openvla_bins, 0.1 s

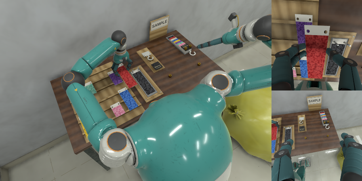R 353 -219 717, -21 -12 97, 93 -34 16, 126, tips 0 -75 146, 12 74 147, -12 74 147. L -76 -118 961, 2 57 82, 87 -42 27, 52, tips 0 33 145, 12 -36 147, -12 -36 147. Base. Camera 811, -3 -56 -83

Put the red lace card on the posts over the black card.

128 128 128 128 128 128 255 128 128 128 128 128 128 128 128 128 146 129 126 128 128 128 75 128 128 128 128 128 128 128 128 128 128 128 128
